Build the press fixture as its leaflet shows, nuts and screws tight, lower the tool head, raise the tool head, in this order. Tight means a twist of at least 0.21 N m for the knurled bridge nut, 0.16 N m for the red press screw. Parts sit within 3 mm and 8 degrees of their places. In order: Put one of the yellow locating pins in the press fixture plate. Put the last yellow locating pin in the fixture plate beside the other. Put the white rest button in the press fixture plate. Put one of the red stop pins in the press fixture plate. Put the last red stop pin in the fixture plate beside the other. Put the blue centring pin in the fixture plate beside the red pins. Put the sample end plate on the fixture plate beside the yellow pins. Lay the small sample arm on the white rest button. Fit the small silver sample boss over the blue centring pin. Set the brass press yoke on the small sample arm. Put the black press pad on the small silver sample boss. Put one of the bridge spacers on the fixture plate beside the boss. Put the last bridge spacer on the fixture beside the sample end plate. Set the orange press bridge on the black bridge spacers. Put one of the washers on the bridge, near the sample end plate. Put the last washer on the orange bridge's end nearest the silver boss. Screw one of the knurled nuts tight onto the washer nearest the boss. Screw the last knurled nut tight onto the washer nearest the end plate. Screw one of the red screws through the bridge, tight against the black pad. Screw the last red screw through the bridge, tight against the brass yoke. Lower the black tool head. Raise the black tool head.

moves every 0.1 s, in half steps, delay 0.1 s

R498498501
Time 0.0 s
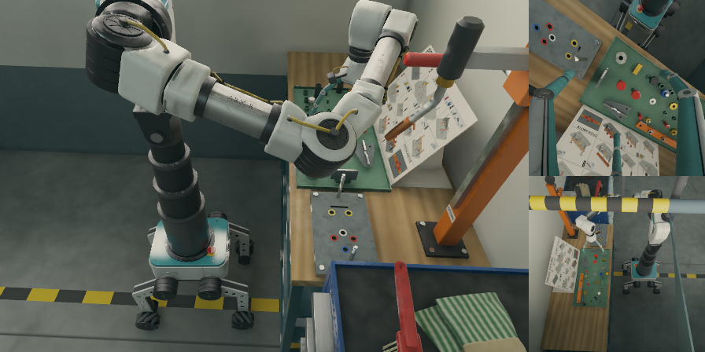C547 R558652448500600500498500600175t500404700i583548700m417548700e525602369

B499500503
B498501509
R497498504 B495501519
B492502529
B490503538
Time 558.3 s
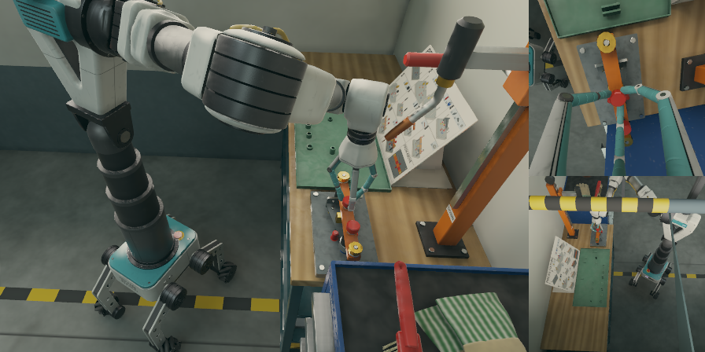C547 R555669391505600494573492432024t500483698i518503699m487515699e495551337

Ri461498484m525461481
R502494499t500515495i481495493m516483492
R500496500500500500500t500501500i500500501m501500500
R498496501t500499500i501501500m499500500
R498494501t500499500i501502500m498500500
R498486501499500498500t500499500i501502500m498500500
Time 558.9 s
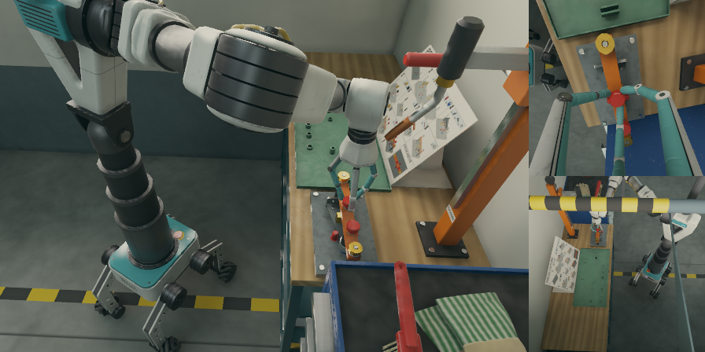C547 R555669391505600494573492432029t500480699i520503699m485517699e496551337

R496474500500500496500t500498500i502502500m498500500
R491456500500500491500t500491500i506507500m492501500
R483438501499500485500t500490500i505508500m492500500e458484478
R463426502499500483500t500494500i503507500m493499500
R443420505500502480500i501504500
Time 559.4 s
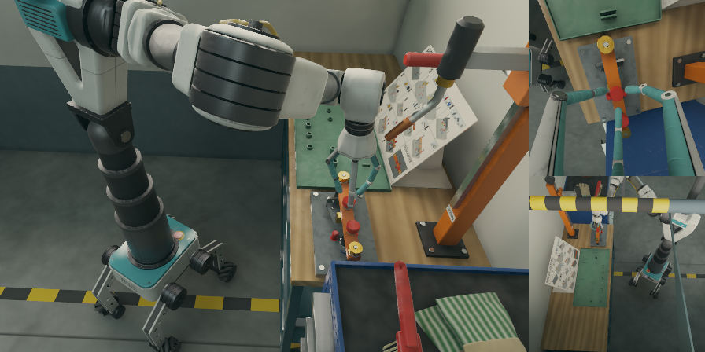C547 R554660391512599494572487432045t500470699i525512699m476516699e489547334

R433440503499502485500
R440478504m499499500
R457512503500500500500i500501500
R479528501500500504500
R492526502499500507500
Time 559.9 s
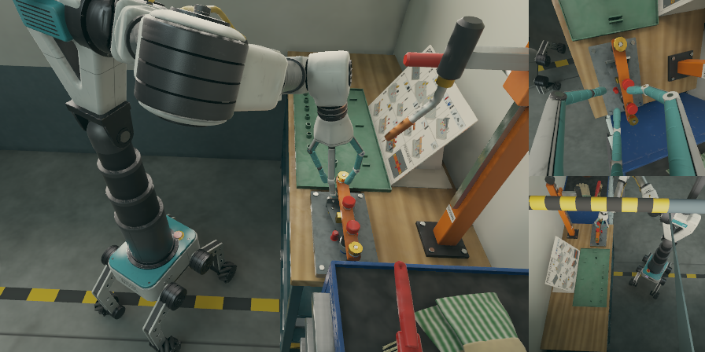C547 R544656392518598494571483431046t500470699i526514699m475515699e480543331

hold
hold
hold
hold
B500501500
B496507500
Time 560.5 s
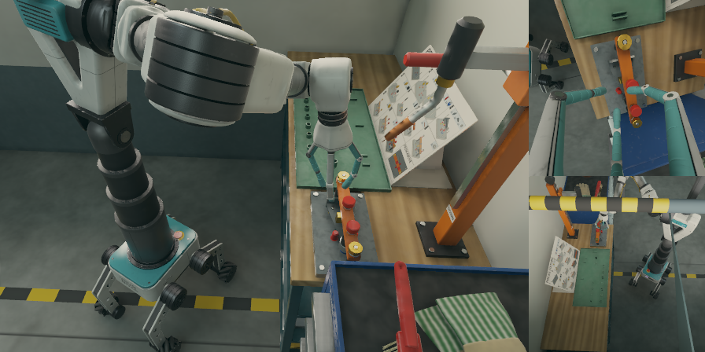C547 R543658392516599493571484431046t500470699i526514699m475515699e482544331

R496498502 B489519500
B482532501
B477542501
B473549501
B471551500
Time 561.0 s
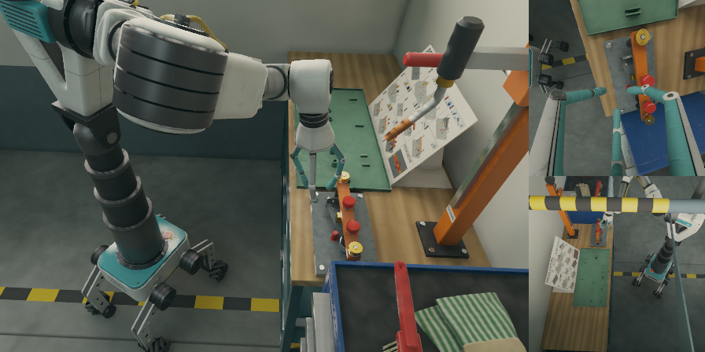C547 R527658392515599493571484432046t500470699i526514699m475515699e461543332

B472549500
B476542501
B481532501
B487521500
hold
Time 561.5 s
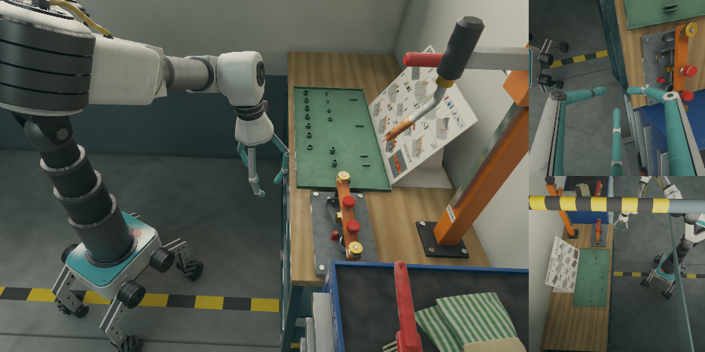C547 R499657394516598493571483432046t500470699i526514699m475515699e438544332

hold
hold
hold
hold
hold
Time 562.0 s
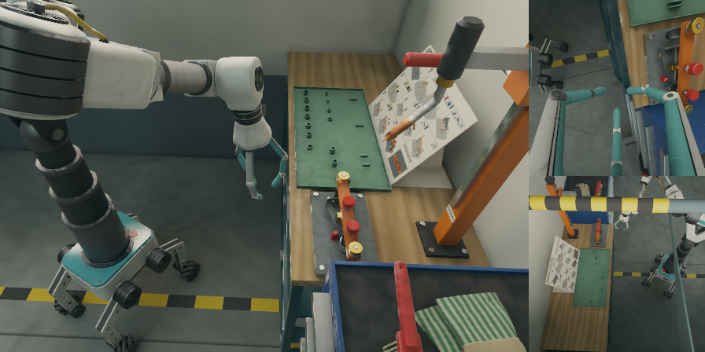C547 R500658392515599493571484432046t500470699i526514699m475515699e438544332

hold
hold
hold
hold
R498480501
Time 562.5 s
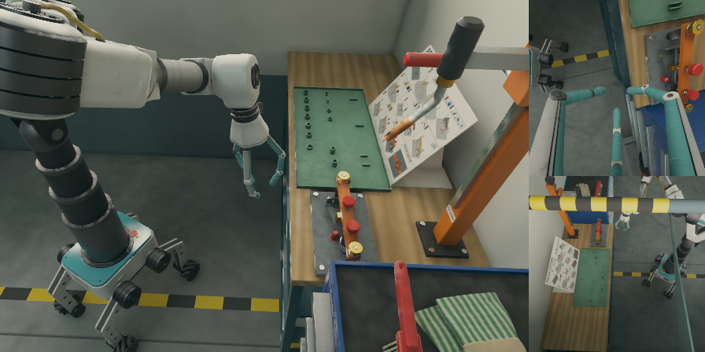C547 R499658393516599493571484432046t500470699i526514699m475515699e438544332

R501460502499500498500
R520436504498496492500
R541422507498492486500
R568414512495486476500e495496498
R586412514494482469500e503502501
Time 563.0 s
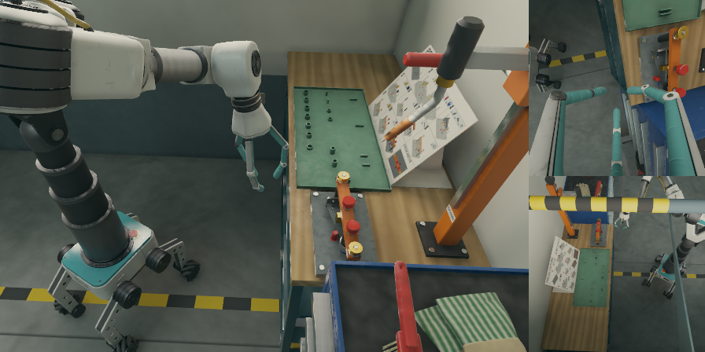C547 R503648394521598493572480434046t500470699i526514699m475515699e435541332

R596410516491480462500e508504503
R597410518487478459500e511502504
R587410521486478456500
R577410521483478455500
R565414520480480454500
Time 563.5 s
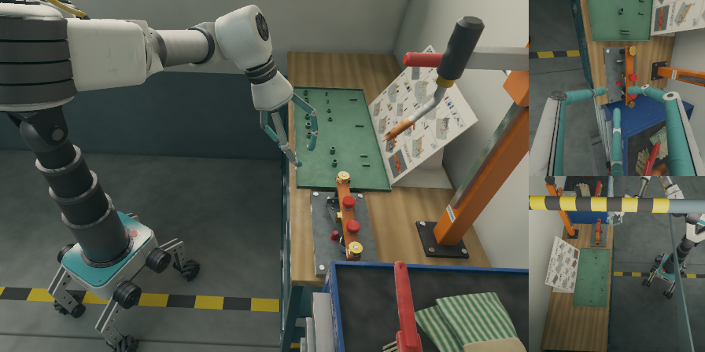C547 R524629397547588491572456447046t500470699i526514699m475515699e436541332

R556416520480482454500
R550418521479482452500
R547420520478482453500
R546422518478482453500
R547422520478482453500
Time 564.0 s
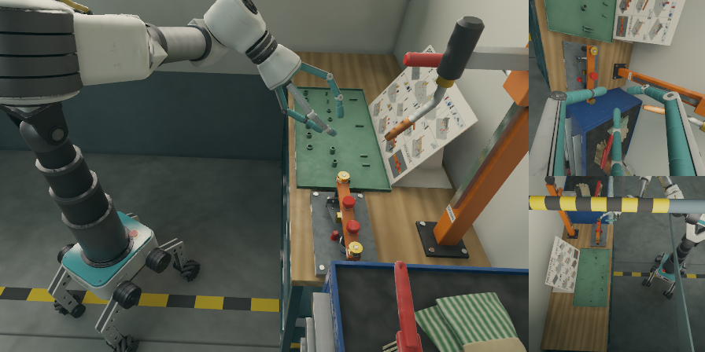C547 R538611400574566487559428465046t500470699i526514699m475515699e438540334

R547422520478482453500
R548424517478482453500
R548424517478482453500
R548424517478482453500
R548424517479482455500
